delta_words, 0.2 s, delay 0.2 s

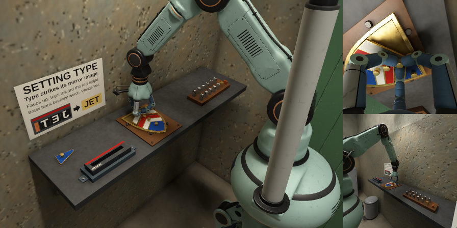R -72 671 884, 1 100 0, 21 0 98, 7, tips 0 -12 131, 10 5 132, -10 6 132. Base. Camera 691, 5 60 80, 100 -8 0

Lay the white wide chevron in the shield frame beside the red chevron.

R down 6 tipaway 0 close 1t500517487i478487478m522488479
